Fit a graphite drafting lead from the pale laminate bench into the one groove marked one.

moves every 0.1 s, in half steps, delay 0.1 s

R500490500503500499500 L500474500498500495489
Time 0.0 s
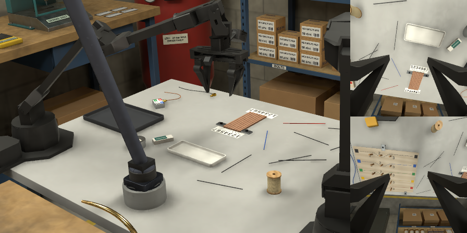C523 R593610552500600498423501564066 L517634598499600500423499564066

L503484495499502493500
L508498484503504490483
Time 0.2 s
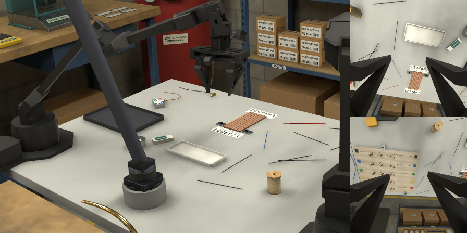C523 R593610551499600498423501564066 L517633598499600500423499564055

L519530469508510489500
L528562447515516485487
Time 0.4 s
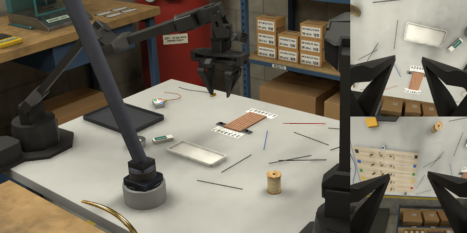C523 R593610551499600498423501564066 L518636598501600502423499564044

L538594429517518484500
L539620426520518483487
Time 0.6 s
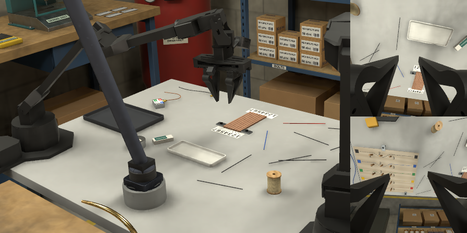C523 R593610551499600498423501564066 L521643594504600506426499567033

L535620435517516484500
L528606451514514487500
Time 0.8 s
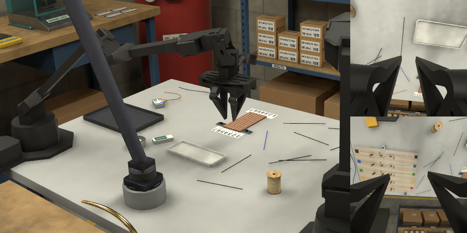C523 R593610551499600498423501564066 L524654588508599511430498571022

L520580467509510491500
L512554482506506494500
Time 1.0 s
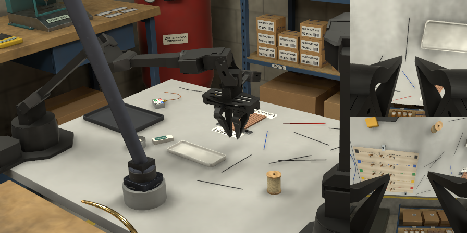C523 R593610551499600498423501564066 L525662585511598514432497573022

L506528489
L504508493
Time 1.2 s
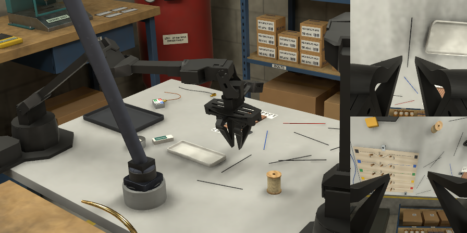C523 R593610551499600498423501564066 L526666584511598515433496574022

hold
hold
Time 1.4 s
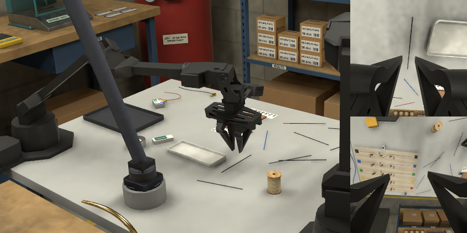C523 R593610551499600498423501564066 L526667584511598515433496574022

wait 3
L501500494500502496500
L501514494502502496492
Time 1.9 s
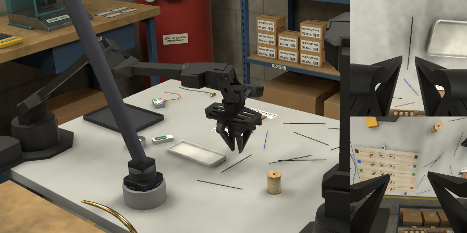C523 R593610551499600498423501564066 L526668584511598515433496574022

L500526491
L500528491502502496500
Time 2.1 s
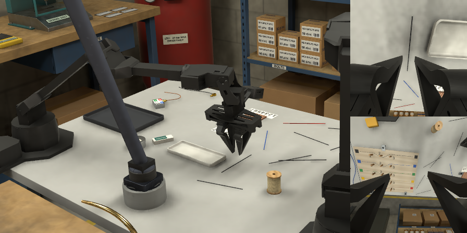C523 R593610551499600498423501564066 L526670584511598516433496574014

L501526489
L501518489
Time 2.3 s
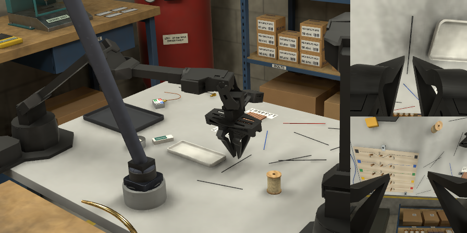C523 R593610551499600498423501564066 L526673584511598516433495574014

L502504492500502496500
L502496492
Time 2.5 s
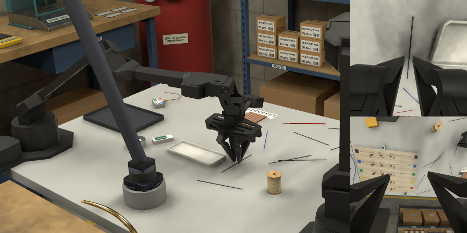C523 R593610551499600498423501564066 L525676584511598517434495575014

hold
hold
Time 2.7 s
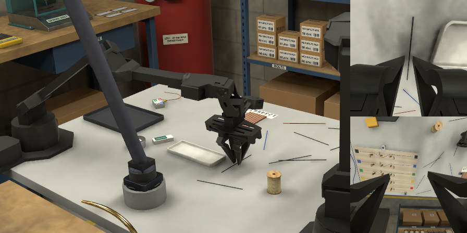C523 R593610551499600498423501564066 L525676584512598517434495575014

L502492492499500497497
hold
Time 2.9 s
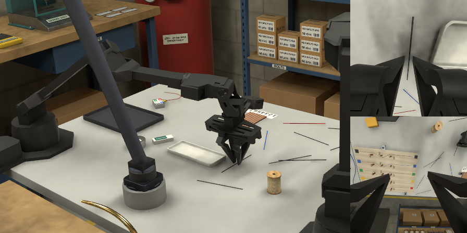C523 R593610551499600498423501564066 L525676584512598517434495575014

L502492492499500497497
L502492492499500497497
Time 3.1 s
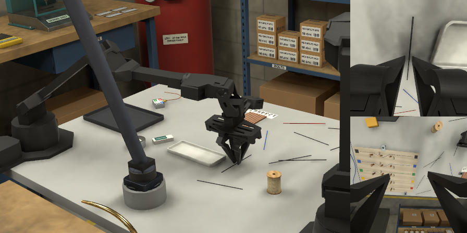C523 R593610551499600498423501564066 L525676584512598517434495575011

hold
L502492492499500497497
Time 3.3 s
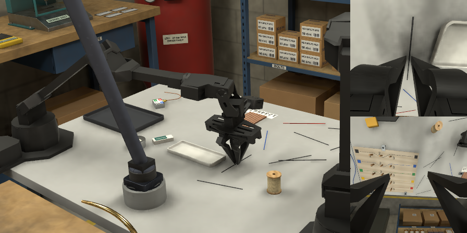C523 R593610551499600498423501564066 L526676584512598517434495575008

hold
L501492494499500497497
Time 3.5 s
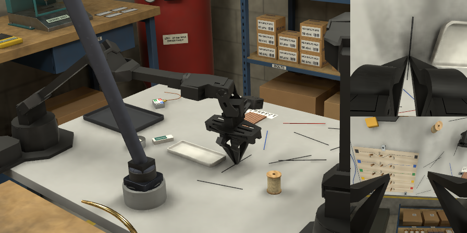C523 R593610551499600498423501564066 L526676584512598517434495575002

hold
hold
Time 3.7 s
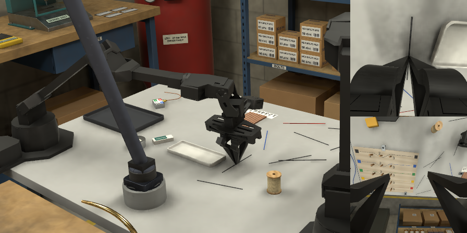C523 R593610551499600498423501564066 L526676584512598517434495575001

L505476491497502496500
L510446490496502491500
L514426491495502488500
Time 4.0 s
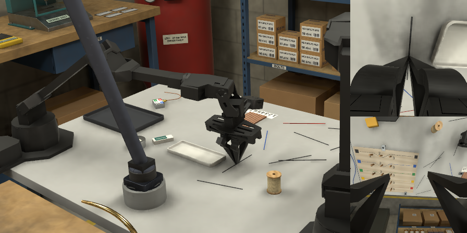C523 R593610551499600498423501564066 L525676584512598517434495575001

L515416490
L516412491
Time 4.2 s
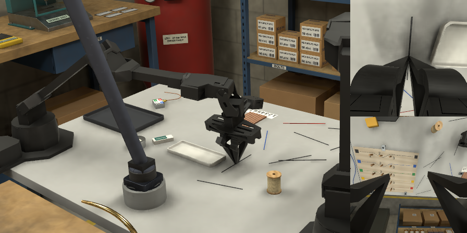C523 R593610551499600498423501564066 L525675584512598517434495575001

hold
hold
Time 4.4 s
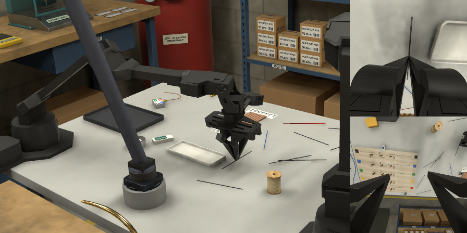C523 R593610551499600498423501564066 L526672584512598517434495575001

L514438491
hold
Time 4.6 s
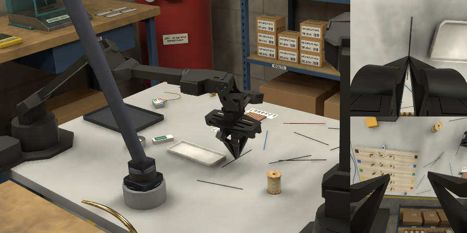C523 R593610551499600498423501564066 L526672584512598517434495575001

hold
L525436513493502487500
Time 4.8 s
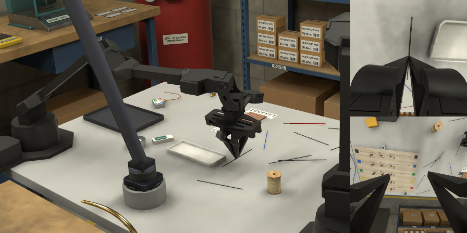C523 R593610551499600498423501564066 L526672584512598517434495575001

L538430536491500486500
L555426572489500483500
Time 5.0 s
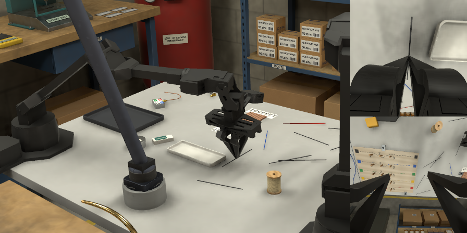C523 R593610551499600498423501564066 L526671584513598516435496576001

L566424605487496482500
L567434630487496482500
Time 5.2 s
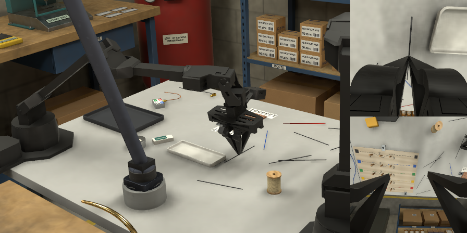C523 R593610551499600498423501564066 L530670590514598514435498576001

L560440638489496483500
L554446637490498481500
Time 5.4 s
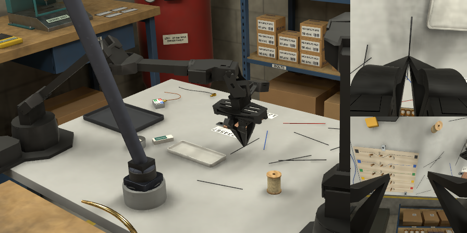C523 R593610551499600498423501564066 L534669601516598512434502576001

L548452632491498482500
L544454630491498482500
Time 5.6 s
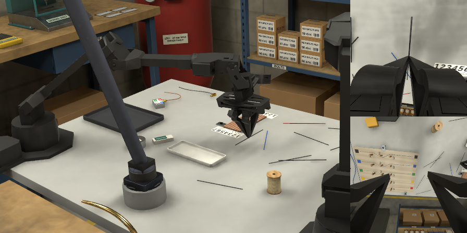C523 R593610551499600498423501564066 L538669611518598510434505575001

L540454630491498482500
L534456627491498482500
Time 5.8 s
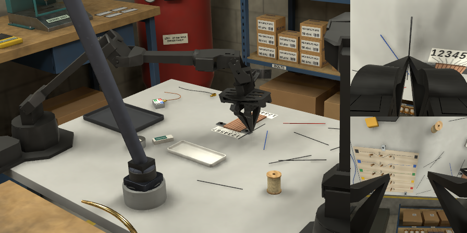C523 R593610551499600498423501564066 L540669621520598508434508575001

L527464619493496483500
L520482603496496486500
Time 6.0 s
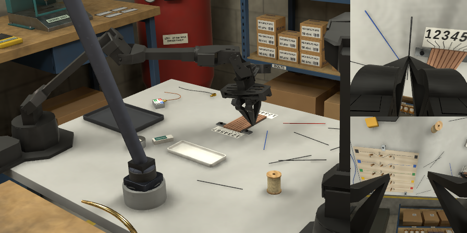C523 R593610551499600498423501564066 L542670631522597506434511574001

L513498582498498492500
L508500558
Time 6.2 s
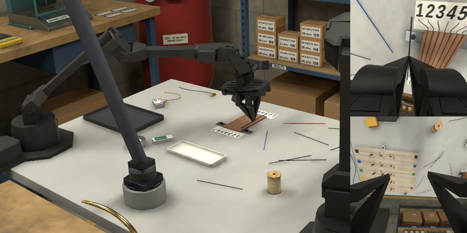C523 R593610551499600498423501564066 L543670638524597506433512574001

L503502538497500496500
L502496522
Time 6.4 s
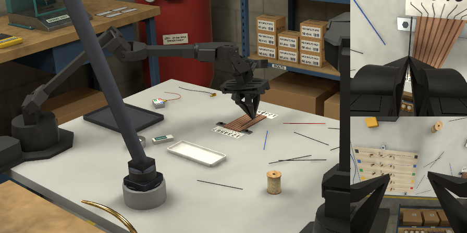C523 R593610551499600498423501564066 L543672642524597505433513574001

L503490511
hold
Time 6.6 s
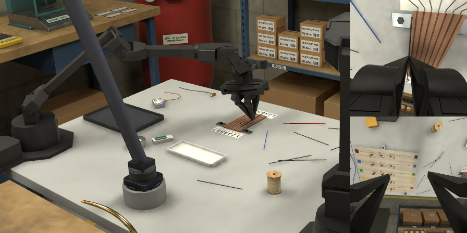C523 R593610551499600498423501564066 L543672643524597505433513573001

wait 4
L504490505
L502494505499502497500
L502498505
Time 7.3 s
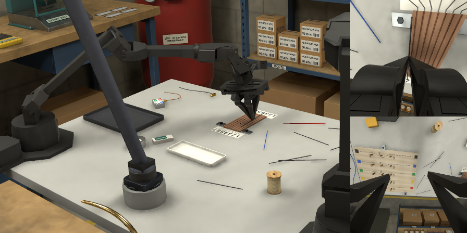C523 R593610551499600498423501564066 L543673643524597504433513573001

L499500506498504499500
L499498506
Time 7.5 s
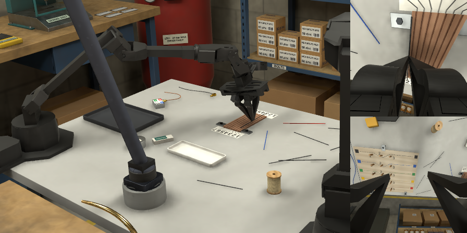C523 R593610551499600498423501564066 L543674642524597504434513574001

hold
hold
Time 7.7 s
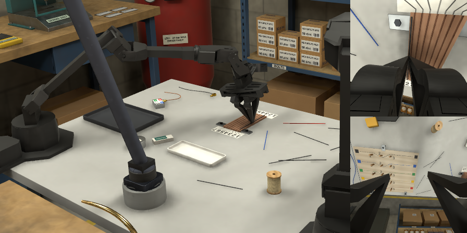C523 R593610551499600498423501564066 L542675642523597503435513575001

L503486506499500497500
hold
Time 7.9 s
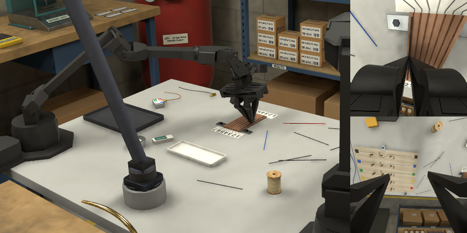C523 R593610551499600498423501564066 L542675642523597503435513575001

hold
hold
hold
hold
L505482507502500496500
L508478506503500495500
hold
L508476506
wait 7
L509474505504500493500
hold
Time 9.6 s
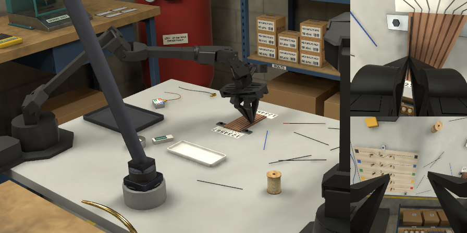C523 R593610551499600498423501564066 L542675642523597503435513575001

hold
hold
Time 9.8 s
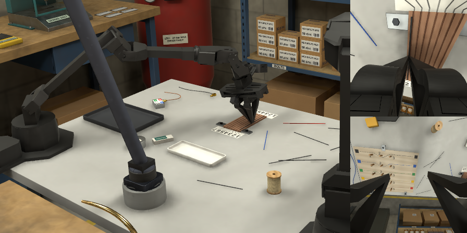C523 R593610551499600498423501564066 L543675643524597504435513575001

L506474501500500496500
hold
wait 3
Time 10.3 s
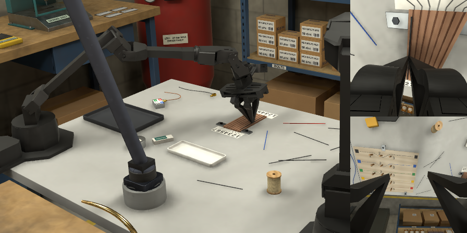C523 R593610551499600498423501564066 L543675643524597504435513575001

hold
L506472501
L508470502501500494500
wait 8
L511454501500500491500
L513440500501500489500
L512438499
L511438501
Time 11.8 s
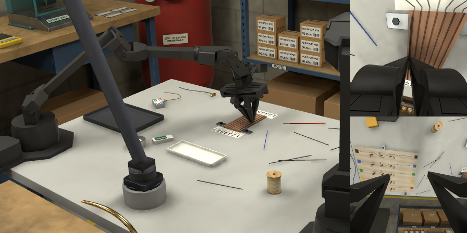C523 R593610551499600498423501564066 L543675642524597504435513575001

hold
hold
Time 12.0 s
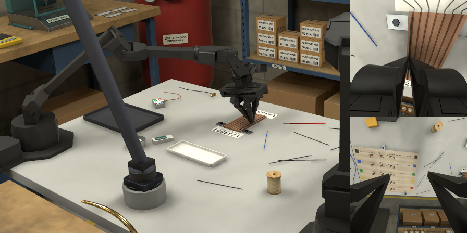C523 R593610551499600498423501564066 L543674642524597504435513575001

hold
hold
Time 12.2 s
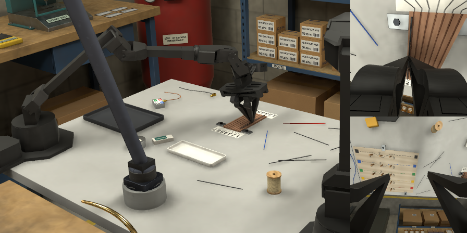C523 R593610551499600498423501564066 L543674642524597504435513575001

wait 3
L509454500502500492500
L506464501500500496500
L504472500
L507478499500500496500
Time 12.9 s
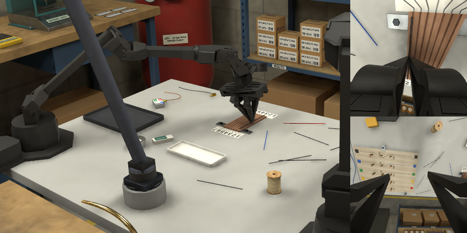C523 R593610551499600498423501564066 L542674643523597504435512575001

L509480500500500496500
L507482499
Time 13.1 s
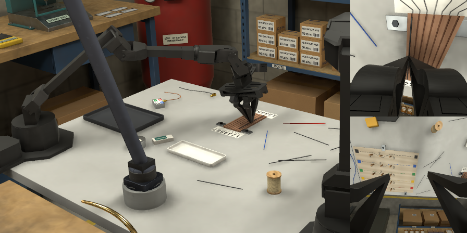C523 R593610551499600498423501564066 L542674643523597504435512575001

hold
hold
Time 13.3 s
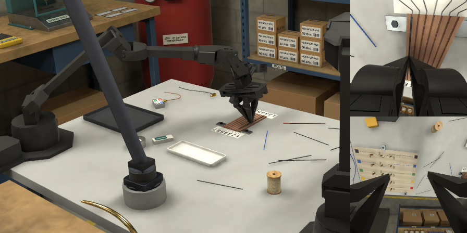C523 R593610551499600498423501564066 L542675643522597504435512575001

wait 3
L510476498
L510474498499498493500
hold
L510474498499498493510
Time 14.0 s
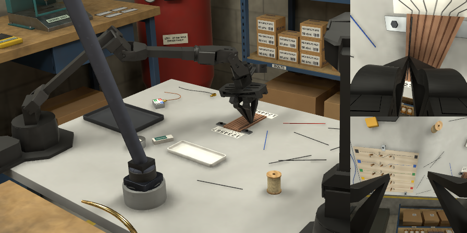C523 R593610551499600498423501564066 L542675642523597504435512575001

L510474498498500495509
L507472499
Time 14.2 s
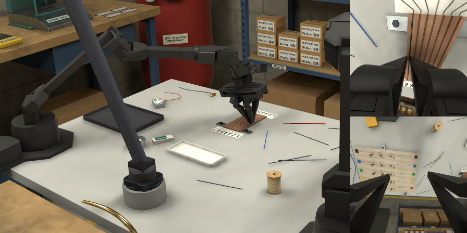C523 R593610551499600498423501564066 L542675642523597504435513575009

hold
hold
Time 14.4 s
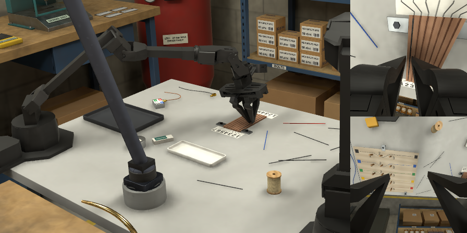C523 R593610551499600498423501564066 L542675642522597503435512575010

L510474503
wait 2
L512470504
L514446503501500489500
L517420502503502486500
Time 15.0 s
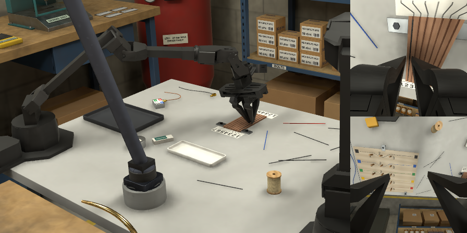C523 R593610551499600498423501564066 L542674642522597503435512575010

L513390498
L506358492501502485540
